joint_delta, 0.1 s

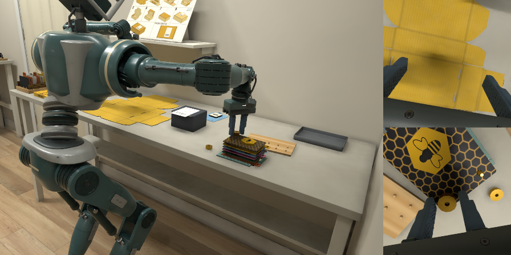R joints 48 99 -54 113 93 -83 133, 325 -475 874, -1 0 -100, -89 45 1, 34. L joints 109 45 -87 128 -92 92 -96, 400 139 1006, 38 1 -92, 3 -100 0, 110. Torso joints 317. Base. Camera -566 -916 1251, 76 55 -35, 60 -80 5

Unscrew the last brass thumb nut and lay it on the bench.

R494501505501502503755484
